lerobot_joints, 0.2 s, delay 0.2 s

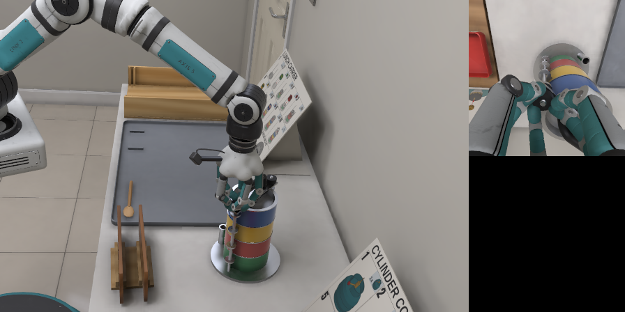R joints 43 38 82 0 61 -58, 509 -420 220, -1 1 -100, 97 25 -1, 22, tips 0 -16 145, 9 11 138, -1 17 144, -24 3 144, -8 -18 143. Torso joints 697. Base. Camera -69 -1286 997, 46 71 -53, 87 -49 9
{"j1.pos": 43.2, "j2.pos": 37.5, "j3.pos": 82.4, "j4.pos": 0.0, "j5.pos": 60.5, "j6.pos": -57.8, "grip.pos": 14, "thumb_x.pos": 0.0, "thumb_y.pos": -15.9, "thumb_z.pos": 145.2, "index_x.pos": 8.6, "index_y.pos": 11.0, "index_z.pos": 138.0, "middle_x.pos": -1.0, "middle_y.pos": 17.3, "middle_z.pos": 144.0, "ring_x.pos": -23.9, "ring_y.pos": 3.1, "ring_z.pos": 143.7, "little_x.pos": -7.6, "little_y.pos": -17.9, "little_z.pos": 143.2, "t1.pos": 697.1, "forward.pos": 0.0, "left.pos": 0.0, "turn_left.pos": 0.0}

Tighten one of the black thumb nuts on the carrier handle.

{"j1.pos": 43.2, "j2.pos": 37.4, "j3.pos": 82.1, "j4.pos": -0.1, "j5.pos": 60.3, "j6.pos": -60.5, "grip.pos": 14, "thumb_x.pos": 0.0, "thumb_y.pos": -19.6, "thumb_z.pos": 146.3, "index_x.pos": 16.8, "index_y.pos": -2.8, "index_z.pos": 145.0, "middle_x.pos": 7.9, "middle_y.pos": 16.8, "middle_z.pos": 145.9, "ring_x.pos": -17.0, "ring_y.pos": 12.5, "ring_z.pos": 145.6, "little_x.pos": -18.7, "little_y.pos": -9.6, "little_z.pos": 147.0, "t1.pos": 697.2, "forward.pos": 0.1, "left.pos": -0.1, "turn_left.pos": 0.0}
